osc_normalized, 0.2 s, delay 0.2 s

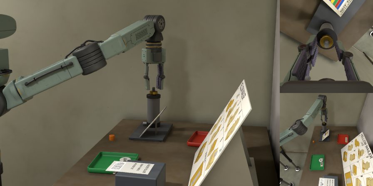R 664 439 1005, 0 0 -100, -76 -64 0, 40. Base. Camera 1170 -1225 1313, -32 93 -19, 95 32 0

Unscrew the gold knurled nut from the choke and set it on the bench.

[0.001, 0.001, -0.011, -0.001, 0.003, -0.650, 0.33, 0.000, 0.000, 0.000]
